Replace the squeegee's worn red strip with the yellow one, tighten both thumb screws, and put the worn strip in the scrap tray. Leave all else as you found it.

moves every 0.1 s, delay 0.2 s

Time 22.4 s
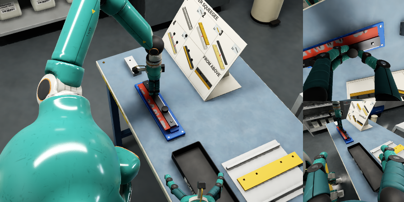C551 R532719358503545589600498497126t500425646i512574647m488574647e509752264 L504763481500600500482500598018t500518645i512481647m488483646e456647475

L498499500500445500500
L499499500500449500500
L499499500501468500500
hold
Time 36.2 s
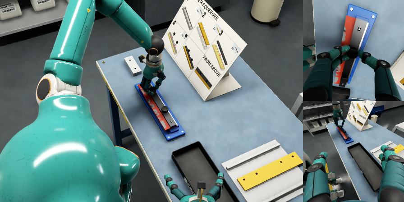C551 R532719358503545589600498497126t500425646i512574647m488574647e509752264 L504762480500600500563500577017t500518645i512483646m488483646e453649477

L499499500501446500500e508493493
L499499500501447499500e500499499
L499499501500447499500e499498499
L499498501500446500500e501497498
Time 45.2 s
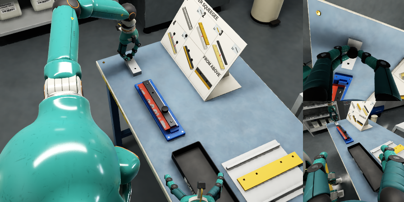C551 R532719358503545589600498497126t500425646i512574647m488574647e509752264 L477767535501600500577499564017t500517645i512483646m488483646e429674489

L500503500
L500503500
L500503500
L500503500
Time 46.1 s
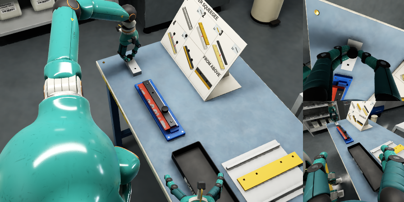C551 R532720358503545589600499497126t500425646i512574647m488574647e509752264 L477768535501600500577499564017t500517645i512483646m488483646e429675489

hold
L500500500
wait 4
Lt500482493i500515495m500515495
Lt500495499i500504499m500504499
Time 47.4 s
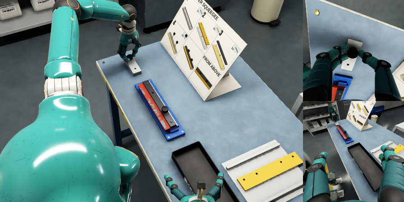C551 R532720358503545589600498497126t500425646i512574647m488574647e509752264 L477768535501600500577499564022t500520646i512481647m488481646e429675489

Lm500488500
Lt500509500i500491500
Li500497500
hold
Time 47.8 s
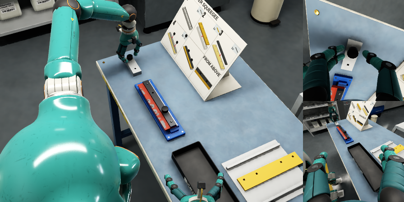C551 R532719358503545589600498497126t500425646i512574647m488574647e509752264 L477769535501600500577499564047t500533646i512468647m488469646e429675489

L500498500
L500495500
L500489500
L500483500
L500477500
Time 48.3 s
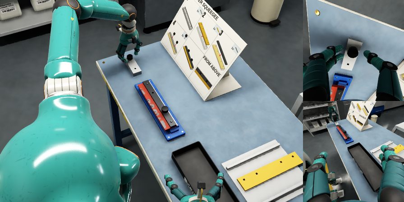C551 R532719358503545589600498497126t500425646i512574647m488574647e509752264 L477767535501600500577499564049t500534646i512468647m488468646e429673489

L502476497500505500500
L508484483500522500500
L514494469500540501500
L517497463500549501500
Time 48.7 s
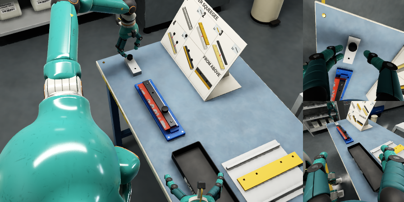C551 R532719358503545589600498497126t500425646i512574647m488574647e509752264 L478757534501600501582498557049t500534646i512468647m488468646e430664486

L518496461499552500500
L517496461499552500500
L518497461499552500500
L518497461499553501500
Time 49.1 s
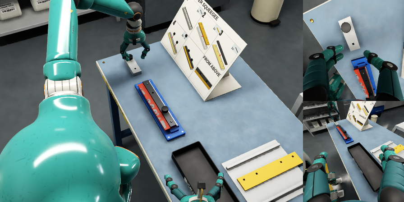C551 R532720358503545589600499497126t500425646i512574647m488574647e509752264 L486756517501600501599499486049t500534646i512468647m488468646e431657484

L518497460499554501500
L518497461499553500500
L518497461499552500500
L518497461500552500500
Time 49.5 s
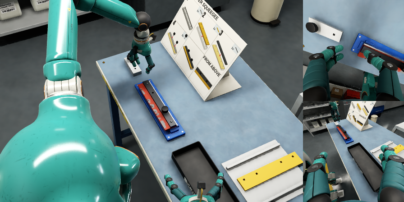C551 R532720358503545589600498497126t500425646i512574647m488574647e509752264 L493754502500600500565500424049t500534646i512468647m488468646e431657484

L518497461500552500500
L519497461499553501500
L519497461499553501500
L519497462499553500500
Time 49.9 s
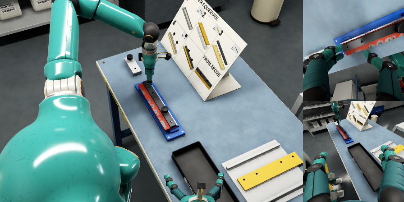C551 R532719358503545589600498497126t500425646i512574647m488574647e509752264 L501753485501600501490501401049t500534646i512468647m488468646e431665487

L518498462500552500500
L517500463500550501500
L516503467499548501500
L512512475499543501500
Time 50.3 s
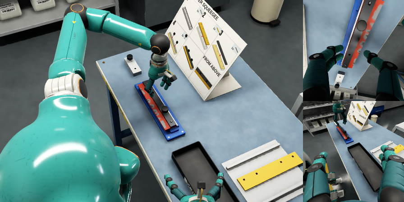C551 R532719358503545589600498497126t500425646i512574647m488574647e509752264 L509751468501600500421501439049t500534646i512468647m488468646e438685491

L507521485500537500500
L503523493500530500500
L501519498499524500500
L500514500499517500500
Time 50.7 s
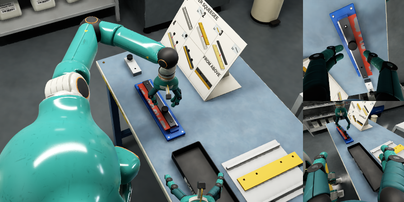C551 R532720358503545589600498497126t500425646i512574647m488574647e509752264 L515758456500600500400500507049t500534646i512468647m488468646e448698490

L500510500500511500500
L500505501500506500500
hold
hold
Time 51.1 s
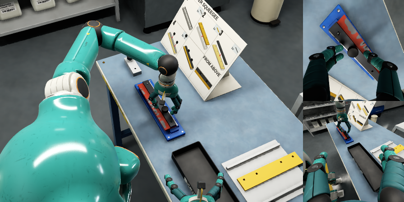C551 R532719358503545589600498497126t500425646i512574647m488574647e509752264 L515763456500600500405500530049t500534646i512468647m488468646e448700490

Lt500499500i500501500
Lt500495500i500505500m500505500
L499500500
Lt500494500i500505500m500505500
Lt500494500i500506500m500505500
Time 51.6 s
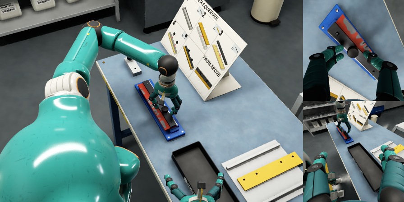C551 R532720358503545589600499497126t500425646i512574647m488574647e509752264 L515763456500600500405500530044t500531646i512470647m488470646e448700490

L500500500500498500500t500494500i500506500m500505500
L500500500500495500500t500494500i500506500m500505500
L500500500500492500500t500494500i500506500m500505500
L500500500500488500500t500494500i500506500m500505500
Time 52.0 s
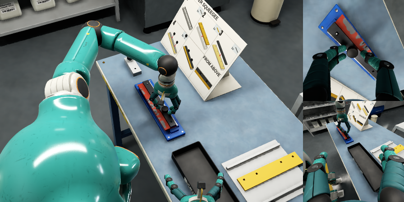C551 R532720358503545589600499497126t500425646i512574647m488574647e509752264 L514763456500600500404500528031t500524646i512477647m488476646e448700490

L500500500501481500500t500494500i500501500m500505500
L500500500501473500500t500497499m500505500
L500500500500461499500t500500499m500505500
L500500500500450499500m500505500
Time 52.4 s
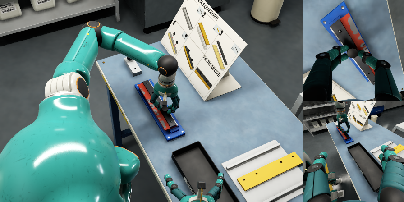C551 R532719358503545589600498497126t500425646i512574647m488574647e509752264 L514763456500600500400500510021t500519646i512480647m488481646e448700490

L500500499500446500500m500505500
L501500499500445500500i500502499m500501500
L501500499501445500500t500490497i500508498m500506498
L501500499501445500500t500481492i500515495m500512495
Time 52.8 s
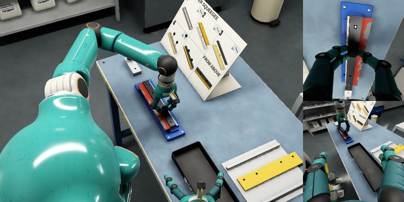C551 R532720358503545589600498497126t500425646i512574647m488574647e509752264 L514763456500600500424500435021t500520646i512479647m488485647e447702490

L501500500501445499500t500475488i500518493m500516492
L502499500501445499500t500477489
L502499501500445499500t500477489i500518493
L502499502500445499500m500514494
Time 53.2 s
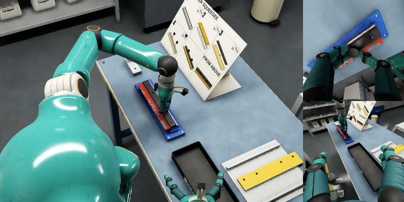C551 R532720358503545589600498497126t500425646i512574647m488574647e509752264 L514763455500600500498500400016t500518645i512482646m488488646e448705489

L502499502501444500500
L502499502501444500500t500477490
L502500503501444500500
L501500504501444500500
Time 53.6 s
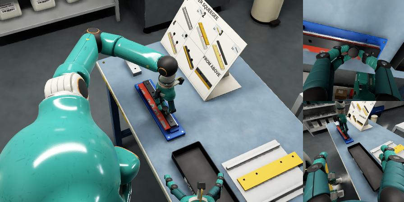C551 R532719358503545589600498497126t500425646i512574647m488574647e509752264 L515763455500600499573500432016t500518645i512482646m488488645e448708488

L501499504501445500500e499511497
L500499504501445500500
L500499505502445500500
L499499505502444500500e499499500
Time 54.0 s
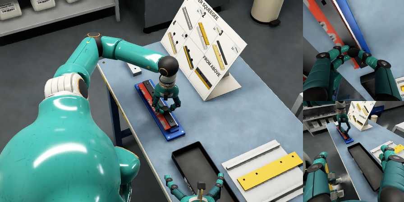C551 R532719358503545589600498497126t500425646i512574647m488574647e509752264 L515763455500600499600500499016t500518645i512482646m488488645e448712487

L499499505501444500500e498496502
L498499504501444500500
L498499504501444500500e499498501
L497499503501445500500e498495502
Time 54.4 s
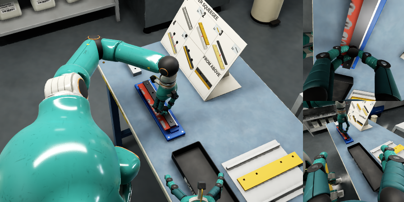C551 R532719358503545589600498497126t500425646i512574647m488574647e509752264 L516763455500600500567500574016t500518645i512481646m488487646e448714487

L497499503501445500500
L497499502500445500500
L497499501500445500500
L498500501500449500500
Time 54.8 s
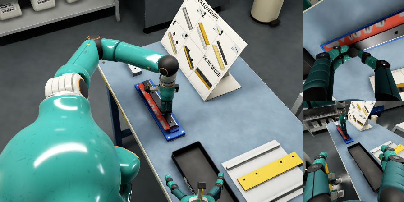C551 R532720358503545589600499497126t500425646i512574647m488574647e509752264 L515763456501600500478500598016t500517645i512481647m488487646e447715486

L498499500501468501500
L499499499501489501500i500520492
hold
hold
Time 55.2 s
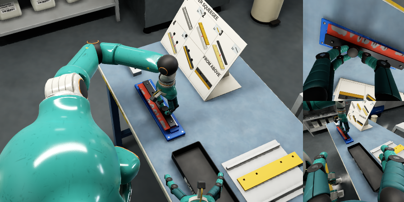C551 R532720358503545589600498497126t500425646i512574647m488574647e509752264 L515763457500600500427500568016t500517645i512481647m488487646e447718485

L499499499500502500500t500483493i500515495m500511496
L499499499500503500500t500494498i500505499m500504499
L499499499500505500500t500501500i500499500m500499500
L499500499500510501500t500502500i500498500m500498500
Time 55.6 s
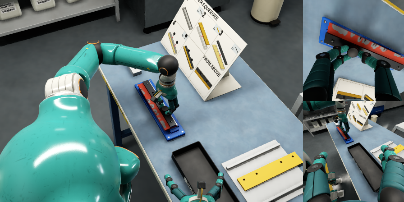C551 R532720358503545589600498497126t500425646i512574647m488574647e509752264 L515763457500600500428500569017t500518645i512481647m488487646e447718485

L499500500500529501500t500503500i500497500m500497500
L499500500500549501500i500497500m500497500
L499500499500557501500
L500500499499559500500m500499499
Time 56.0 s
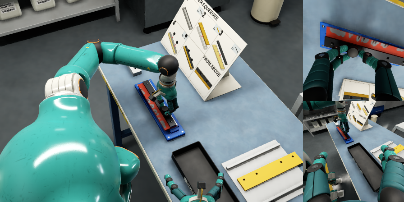C551 R532720358503545589600499497126t500425646i512574647m488574647e509752264 L515763457500600500444500583022t500520645i512478647m488484646e447717486

L499500500499559500500i500501499
L499500500500558500500m500500499
R500500500 L500500500500558501500i500501500
L500500500500558501500
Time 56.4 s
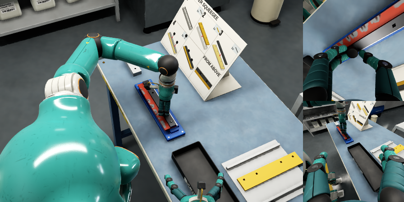C551 R532720358503545589600499497126t500425646i512574647m488574647e509752264 L515763456500600500538500592026t500522646i512477646m488481646e447710488

L500500500500558500500
L500500500500558500500m500502500
L500499500499558500500
L500500500499558501500
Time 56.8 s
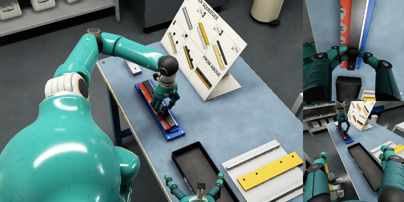C551 R532720358503545589600499497126t500425646i512574647m488574647e509752264 L515763456500600500596500529025t500522645i512478647m488481646e448706489

L499500499500559500500
L499500499500559500500t500500499
L499500500500558500500m500501500
L499500501499558501500
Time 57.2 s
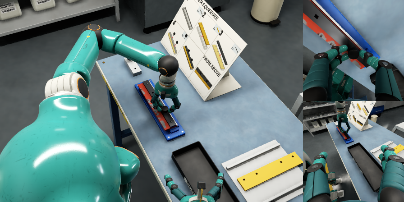C551 R532720358503545589600499497126t500425646i512574647m488574647e509752264 L515763456500600500582500443025t500522646i512478647m488482646e448702490

L499500501499558501500m500499500
L499500501500558500500t500499500m500499500
L500500500500558500500t500498500
L500500500499558501500
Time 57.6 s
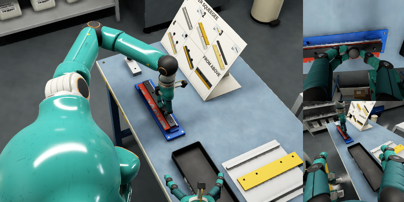C551 R532720358503545589600499497126t500425646i512574647m488574647e509752264 L515763456500600500519500402026t500523645i512478647m488483646e448700490

L500500501499558501500
L500499501500558500500
L500500501500558500500
L500500501499558500500
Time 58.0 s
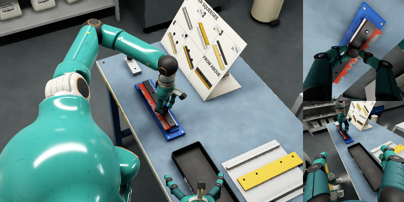C551 R532720358503545589600499497126t500425646i512574647m488574647e509752264 L515763456500600500428500430025t500522645i512478647m488482646e448697490

L500500501499558500500
L500500500500555500500t500501500m500497500
L500500500500533500500
L500500500500511501500m500497501
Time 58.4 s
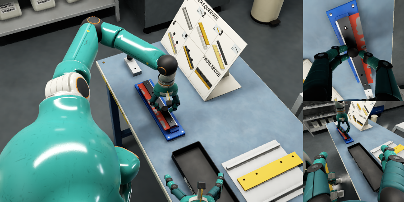C551 R532720358503545589600498497126t500425646i512574647m488574647e509752264 L514763456500600500401500512025t500521645i512478647m488482646e448695490

L500500500t500501501
L500500500500500500500
L500500500t500497500i500505500m500504500
L500500500500499500500t500494500m500505500
